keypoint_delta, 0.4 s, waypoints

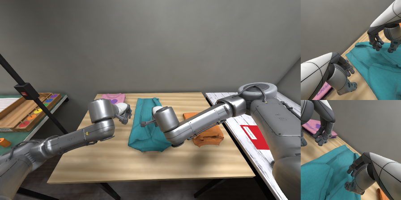R 31 500 397, -1 99 13, -8 -13 99, 25, tips 15 30 134, 25 72 136, 7 71 135, -12 72 131. L -133 479 395, 2 100 9, -24 9 -97, 26, tips 15 -29 134, 25 -71 136, 7 -71 135, -11 -72 132. Base. Camera 561, 0 65 76, 100 0 0

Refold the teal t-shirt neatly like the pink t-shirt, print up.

R501498498499500504500501495t500500500i500500500m500500500r500500500 L500498497499501496501500505t499500500i500500500m500500500r500500500 B448501500
